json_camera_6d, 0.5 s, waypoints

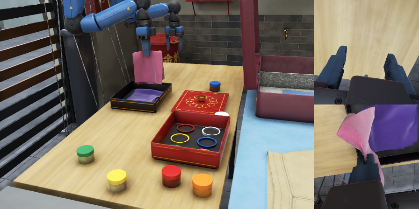R -45 -237 1385, 8 92 38, -31 39 -87, 3. L 101 -325 1730, 4 92 39, -94 -10 32, 63. Base. Camera 526, -4 -92 -39
{"right": {"position": [-0.045, -0.237, 1.385], "rotation": [0.946, 0.045, -0.320, -0.312, 0.385, -0.868], "gripper": 0.003}, "left": {"position": [0.101, -0.325, 1.730], "rotation": [-0.328, 0.383, -0.863, -0.944, -0.097, 0.316], "gripper": 0.063}, "base": [0.000, 0.000, 0.000]}

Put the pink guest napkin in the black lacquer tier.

{"right": {"position": [-0.046, -0.189, 1.389], "rotation": [0.949, 0.089, -0.303, -0.312, 0.418, -0.853], "gripper": 0.005}, "left": {"position": [0.101, -0.325, 1.730], "rotation": [-0.328, 0.383, -0.863, -0.944, -0.097, 0.316], "gripper": 0.063}, "base": [0.000, 0.000, 0.000]}
